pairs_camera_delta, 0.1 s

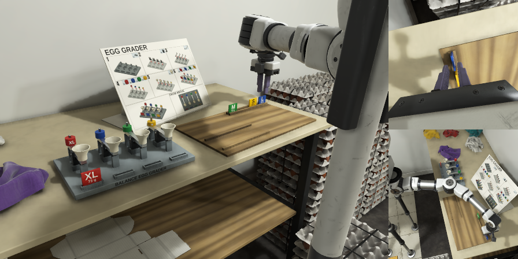R 284 -164 1286, -1 92 39, 64 31 -71, 21. Base. Camera 423, 1 -92 -39

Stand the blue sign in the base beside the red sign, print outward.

position x=+0 y=+3 z=+1 rotation rx=+0.0 ry=+0.2 rz=+0.1
